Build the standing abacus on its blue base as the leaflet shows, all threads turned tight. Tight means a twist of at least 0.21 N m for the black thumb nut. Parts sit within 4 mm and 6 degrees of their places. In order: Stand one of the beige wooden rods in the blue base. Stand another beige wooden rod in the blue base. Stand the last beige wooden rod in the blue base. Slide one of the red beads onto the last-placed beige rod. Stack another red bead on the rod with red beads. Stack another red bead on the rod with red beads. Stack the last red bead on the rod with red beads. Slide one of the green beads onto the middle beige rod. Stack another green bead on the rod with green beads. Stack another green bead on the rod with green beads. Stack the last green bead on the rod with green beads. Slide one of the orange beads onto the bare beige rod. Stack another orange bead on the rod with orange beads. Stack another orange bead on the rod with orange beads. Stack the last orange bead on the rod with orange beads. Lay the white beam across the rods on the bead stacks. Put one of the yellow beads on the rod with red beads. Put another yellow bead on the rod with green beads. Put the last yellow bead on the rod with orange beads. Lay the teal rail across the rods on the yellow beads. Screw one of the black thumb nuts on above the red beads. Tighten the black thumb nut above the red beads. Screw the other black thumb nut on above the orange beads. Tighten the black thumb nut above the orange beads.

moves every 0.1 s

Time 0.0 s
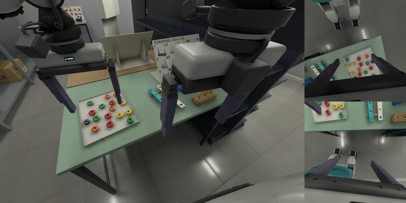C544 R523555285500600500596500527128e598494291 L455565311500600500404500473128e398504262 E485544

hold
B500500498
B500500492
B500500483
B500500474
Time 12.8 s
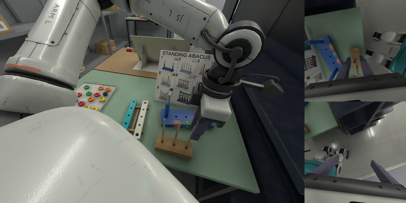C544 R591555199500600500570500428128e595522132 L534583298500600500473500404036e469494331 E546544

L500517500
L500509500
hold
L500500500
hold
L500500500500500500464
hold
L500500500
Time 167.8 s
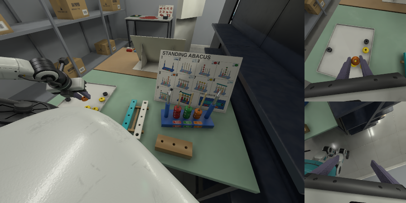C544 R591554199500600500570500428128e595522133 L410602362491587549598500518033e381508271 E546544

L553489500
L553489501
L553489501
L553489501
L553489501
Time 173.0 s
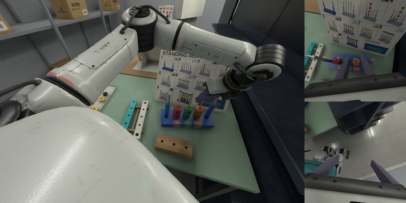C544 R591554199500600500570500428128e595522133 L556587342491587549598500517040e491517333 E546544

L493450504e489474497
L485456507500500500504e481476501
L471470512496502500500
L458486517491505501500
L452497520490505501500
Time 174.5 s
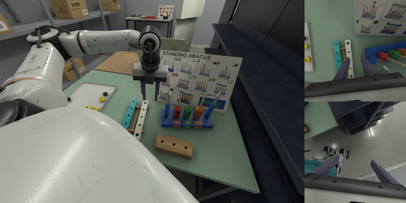C544 R591555199500600500570500428128e595522132 L495594347499600509600502492044e422529339 E546544

L471539481492504499500
L476533484494503500500
L482524489495503500500
L491513494
hold
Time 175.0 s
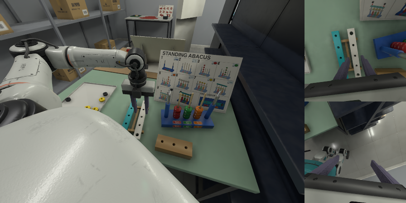C544 R591555199500600500570500428128e595522132 L485607341500600500599500487044e410536333 E546544

L500500500
hold
L500502501
L499514501
L499527500
L499529500
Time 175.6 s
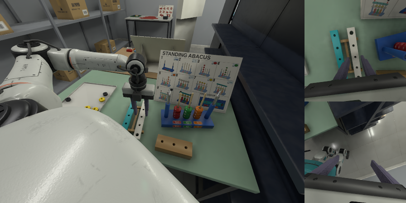C544 R591555199500600500570500428128e595522133 L485612341500600500599500487044e411537333 E546544

L500523500
L500512500
L500503500
hold
hold
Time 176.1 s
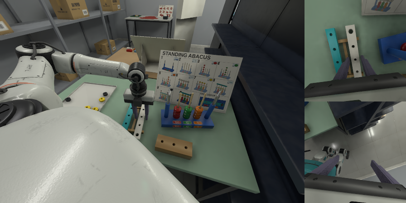C544 R591555199500600500570500428128e595522132 L485620341500600500599500487044e411538334 E546544

L500481500
L500464500
L500462500
L500470500
L500483500
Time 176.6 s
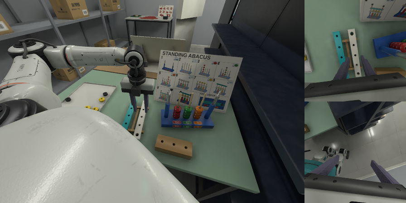C544 R591555199500600500570500428128e595522132 L485604341500600501599500487044e410536333 E546544

hold
hold
hold
hold
L500512500
L500524500
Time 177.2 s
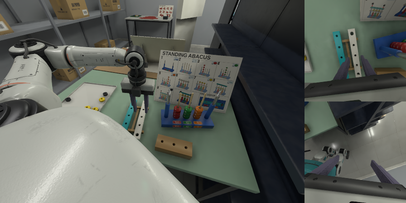C544 R591555199500600500570500428128e595522133 L485605341500600500599500487044e410536333 E546544

Re500500501 L500529500499500500500e502500501
L500527500
L500522500
L500518499
L500510500
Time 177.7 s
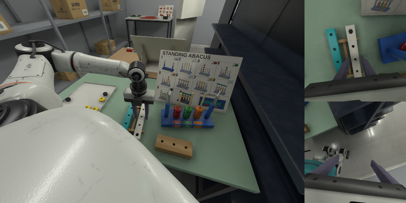C544 R591554199500600500570500428128e595522133 L485619341500600499599500487044e412536334 E546544

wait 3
L500500500500500500460
L500500500500500500460
L500500500500500500460
hold
L500500500500500500460
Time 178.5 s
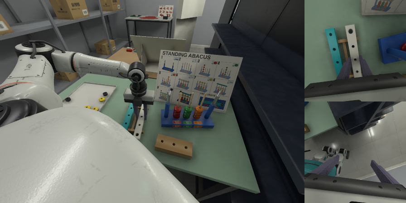C544 R591554199500600500570500428128e595522133 L485619341500600500599500487032e412537334 E546544

L500500500500500500490
L500500500500500500490
L500500500500500500490
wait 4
L501481501
L503461502500502500500
L510452503500509500500
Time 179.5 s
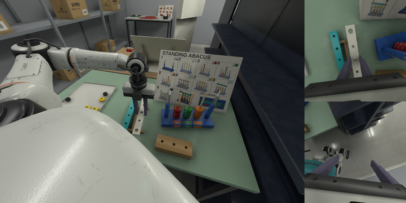C544 R591554199500600500570500428128e595522133 L486608341500600500599500484032e411536333 E546544

L516451505500518500500
L520452507500523500500
L522453508500525500500e524481511
L523453508500525501500e527478511
L524453508500525500500e528479509
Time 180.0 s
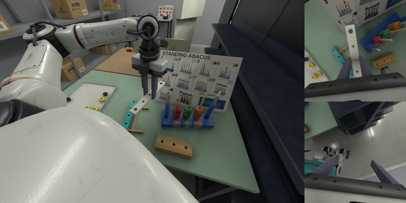C544 R591555199500600500570500428128e595522133 L497582345500600500582500443032e422527339 E546544

L526455507500526500500
L530458506501528500500
L537465502501530500500
L543473498500530500500
L548485494500528500500
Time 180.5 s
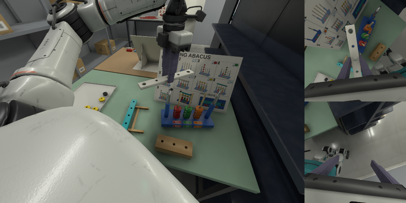C544 R591554199500600500570500428128e595521133 L517562347499600499540500408032e443516342 E546544

L551496490500527499500
L551504488501526499500e546493498
L548508488501523499500e543494495
L537513491500517499500e532501496
L523517495500511499500
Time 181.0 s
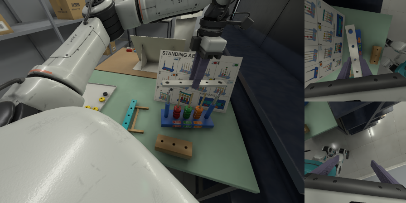C544 R590555199500600500570500428128e595522133 L541566341499600500499500400032e467513341 E546544

L510512498500505499500
hold
L500500500
L500500500
hold
L499502500
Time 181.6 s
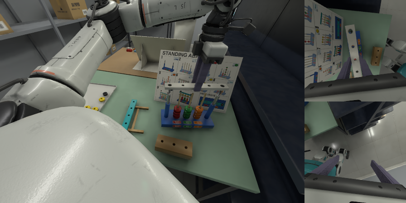C544 R591554199500600500570500428128e595522133 L543569340500600500497500400032e469515341 E546544

L499504499
L499506500
L500506500
L500505500
L500505500
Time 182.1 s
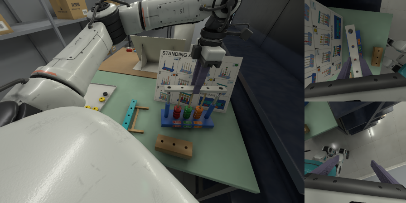C544 R591554199500600500570500428128e595522133 L542572340500600500497500400032e468516341 E546544

L500505500
L500505500
L500505500
L500505500
L500505500
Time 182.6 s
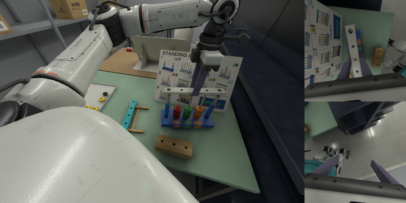C544 R591554199500600500570500428128e595522133 L542575340500600500497500400032e468517342 E546544

L500505500
L500505500
L501504500
L502503500
L502503500
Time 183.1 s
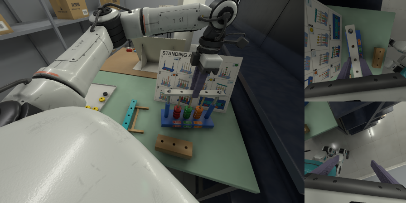C544 R591554199500600500570500428128e595522133 L543577340500600500497500400032e468518342 E546544

L501504500
L501504500
L500505500
L500505500
L499504500
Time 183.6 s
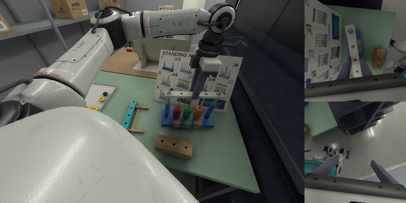C544 R591554199500600500570500428128e595522133 L543580340500600500497500400032e469520342 E546544

L500501500
hold
hold
L500510500
L500520500
L500522500
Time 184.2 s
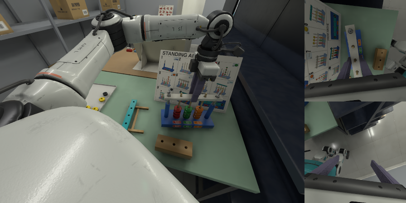C544 R591554199500600500570500428128e595522133 L543584340500600500497500400032e468522343 E546544

L500519500
L500515500
L500511500500501500513
L500505500
hold
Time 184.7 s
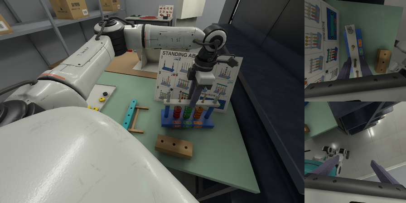C544 R591554199500600500570500428128e595522133 L543591340500600500496500400032e468525343 E546544

hold
hold
hold
L500480500
L499460500
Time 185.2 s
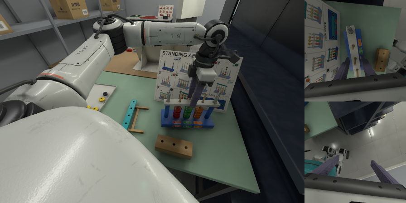C544 R591554199500600500570500428128e595522132 L543585340500600500496500400045e468524343 E546544

L497450499
L490452498501499500496
L476467496502494499500e477483499
L461484495504488498500
L451496495505486498500
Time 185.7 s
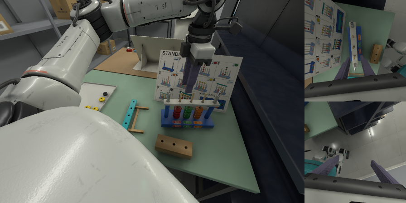C544 R591554199500600500570500428128e595522133 L533568339502600504505504400041e458515342 E546544

L447502496504486499500
L446507498504486498500
L447511502504486497500
L448515505503485496500
L449517508503485496500
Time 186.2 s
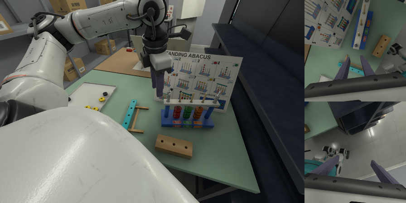C544 R591554199500600500570500428128e595522133 L504572339506599513532511406041e427522340 E546544

L450519510503486495500
L450519511503486495500
L450519511503486496500
L451520511504486496500
L451520511504486496500e455534452
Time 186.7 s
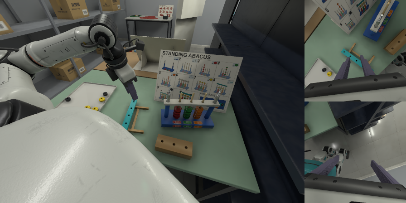C544 R591554199500600500570500428128e595522132 L477583344512597522557512419041e397539322 E546544

L450519511504486495500
L451519512503486495500
L450519512503486496500
L450519511504487496500e482526439
L450519511504487495500e489525440
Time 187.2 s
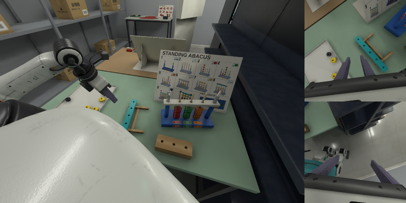C544 R591555199500600500570500428128e595522133 L447595351515593533579509439041e381556290 E546544

L450519511504486495500e495521444
L450519511504486495500e500516451
L452518511504487495500e503514458
L455517510503488496500e500501465
L463514508503490497500e491464472
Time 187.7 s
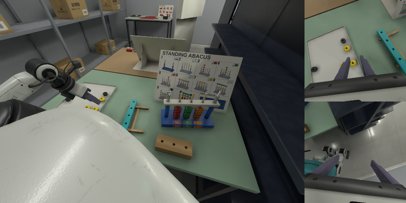C544 R591554199500600500570500428128e595522132 L421605357514589542592504461041e380563264 E546544

L470511507503491497500e487434481
L474509506502492497500e491431491
L476509506502493497500e497445497
L478509505502494498500e500465499
L479508505502494498500e501478501
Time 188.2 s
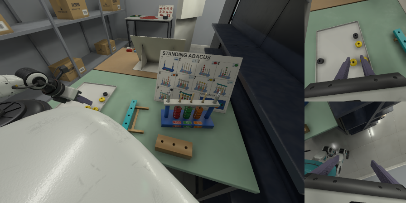C544 R591555199500600500570500428128e595521132 L407610360512587547596501474041e376533259 E546544

L486504503e501488501
L495501501e500495499
hold
hold
L501512500e500496506
L501522500e500492512
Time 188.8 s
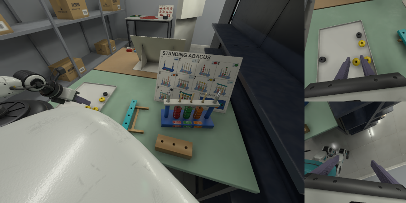C544 R591554199500600500570500428128e595522133 L404612361512587548597500476041e377529260 E546544

L501523500e500491514
L500517499e500489511
L500509499e500492506
L500503500e500497502
Le500499501
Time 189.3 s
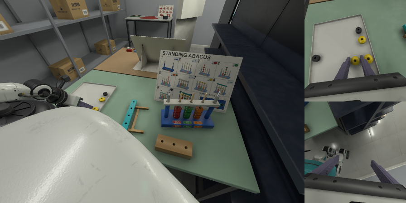C544 R591555199500600500570500428128e595522133 L405620361512587548597500476041e377526265 E546544

hold
L500500500500500500460
hold
hold
hold
hold
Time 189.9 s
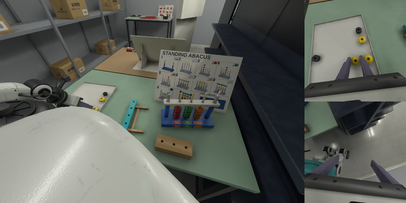C544 R591554199500600500570500428128e595522133 L405620361512587548597500476035e377526265 E546544

hold
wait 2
L506483500e503482501
L514467500e506471501
L529468500e504480503
L542475501
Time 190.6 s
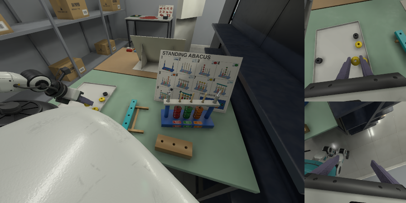C544 R590555199500600500570500428128e595522133 L411610361512587548597500476035e378518266 E546544

L547481502
L549484502
L550484502
L550484502
L550485501501500499500
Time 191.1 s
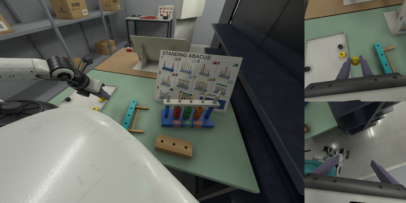C544 R591555199500600500570500428128e595522133 L438600362511587548597501476035e379519280 E546544

L550485501
L550484502e511517548
L550485502
L550485501
L550484499
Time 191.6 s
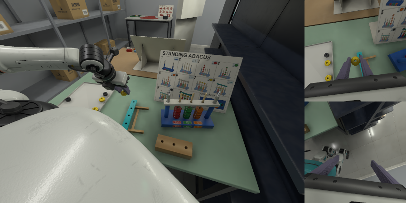C544 R591555199500600500570500428128e595522132 L466592362512586549597500476035e386527306 E546544

L550484497
L550485496
L550485494
L550484493
L549484491500500500500e559513537
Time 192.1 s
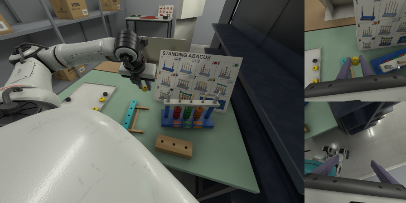C544 R591555199500600500570500428128e595522132 L493583360512587549597500476035e412540334 E546544

L549485489
L549484488
L549485487500500499500e558493516
Re500499499 L548485486e552480510
L546485487e546473505
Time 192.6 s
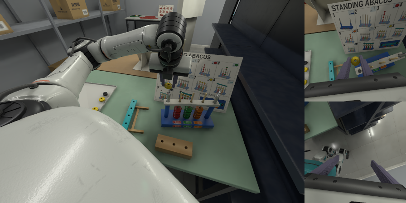C544 R591554199500600500570500428128e595521132 L520574353511587549597500476035e445537345 E546544

L538488490e538474500
L528491492e527480498
L515495496e512491499
Le503495499
hold
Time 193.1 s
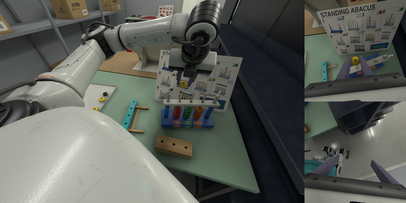C544 R591555199500600500570500428128e595522133 L533570350512586549597500476035e457529345 E546544

hold
L497502489e499497500
L495504479e501492499
L496506482e501492499
L498509491e500494499
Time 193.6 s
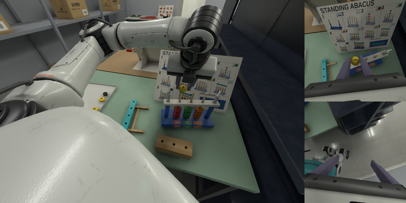C544 R591555199500600500570500428128e595522133 L531572344512586549597500476035e457526345 E546544

L499512497e498498500
L499514499e498500500
L499520500e497505501
L499525501e498509501
L499525500
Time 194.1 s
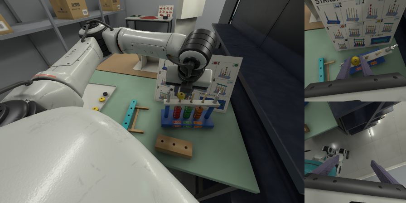C544 R591555199500600500570500428128e595522133 L531581343512586549597500476035e456527345 E546544

L500519500500500500510
L500511500500500500506
hold
hold
hold
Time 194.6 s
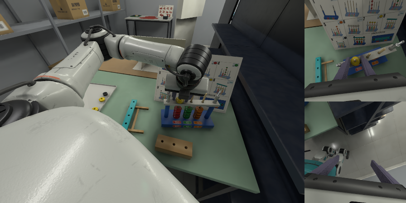C544 R591555199500600500570500428128e595522132 L531587343512586549597500476043e456530346 E546544

hold
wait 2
L500481500
L498462501500500500503
L492456506500499500500
L484461513500497500500e483475495
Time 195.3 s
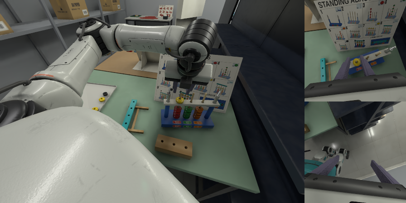C544 R591555199500600500570500428128e595522133 L529574344512586549597500477041e454525345 E546544

L472475522500493500500e470483496
L461490529500490500500e462500497
L455504529500490501500e459508496
L454510525500490501500
L453514520500489500500
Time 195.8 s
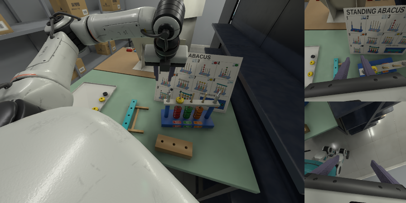C544 R591554199500600500570500428128e595522132 L509569357504587550600500493044e434524342 E546544

L452518517500488500500
L452520514500488501500
L452521512501489501500
L452522511501489501500
L452523511500489500500
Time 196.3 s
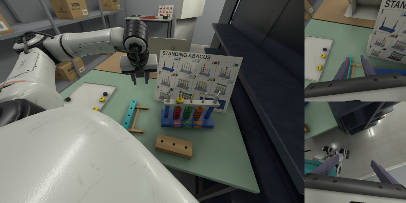C544 R591554199500600500570500428128e595522132 L485579365494586550599500512044e412533334 E546544

L453522511500489500500
L453522510500490501500
L453522510500490501500
L452522510500489500500
L452522510500489500500
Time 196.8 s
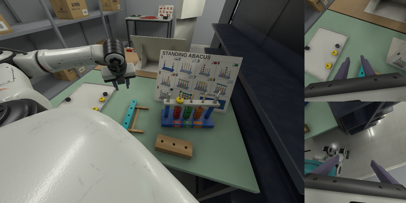C544 R591554199500600500570500428128e595522132 L458592370484587547595500532044e395539319 E546544

L452522510500490500500
L453522510500490500500e483505474
L453522511500490500500e485505476
L454522511500490500500e488504479
L455521509500490501500
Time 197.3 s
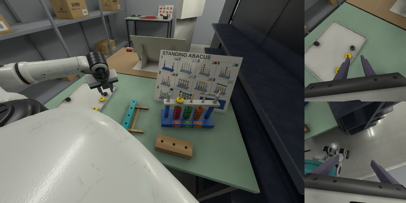C544 R591554199500600500570500428128e595522132 L429605377474587542586500552044e385541305 E546544

L465516507501492500500
L476511505501495500500
L488505502
L497501501500499500500
L500500500
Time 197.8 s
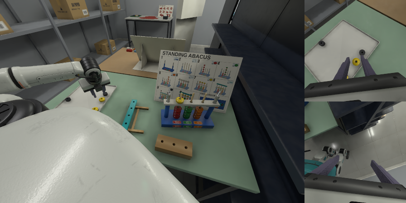C544 R591555199500600500570500428128e595522132 L418611379471587540581500559044e383541301 E546544

hold
L500502500
L500511500
L500521500
L500522500
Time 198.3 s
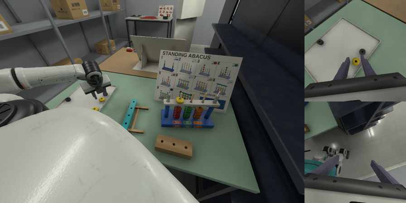C544 R591555199500600500570500428128e595522133 L418616379471587540581500559044e384541302 E546544

L501517500500501500500
L501509500
hold
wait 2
L500500500500500500460
L500500500500500500460
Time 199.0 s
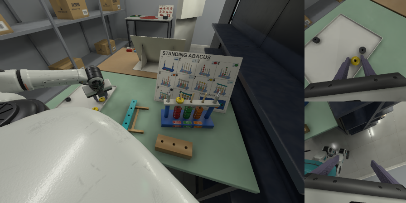C544 R591555199500600500570500428128e595522132 L418620379471587541581500558044e384540304 E546544

L500500500500500500460
L500500500500500500466
hold
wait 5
L505483498e499502498
L513467497e500505499
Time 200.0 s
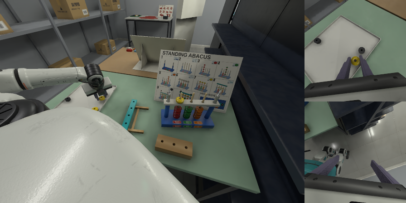C544 R591554199500600500570500428128e595521132 L420615378471587541581500558034e384540303 E546544

L528467493500505500500
L541475491500509501500
L548481490500510501500
L550483490499510500500
L550484489499510500500
